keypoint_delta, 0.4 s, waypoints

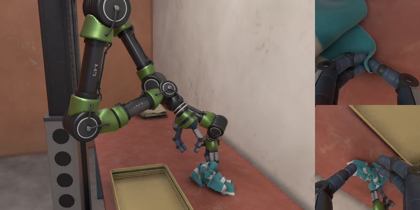R 123 509 1159, 14 99 0, -87 12 48, 36, tips 0 -27 146, 12 26 146, -12 26 147. L 256 723 1435, 1 100 -6, -28 6 96, 1, tips 0 9 141, 12 -10 144, -12 -9 144. Base. Camera 1539, 0 28 96, 100 0 0

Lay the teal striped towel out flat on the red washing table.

R500500500504499498496501503t500500500i500500500m500500500 L499500498503500493501500502t500496499i500503499m500503499 B500500500
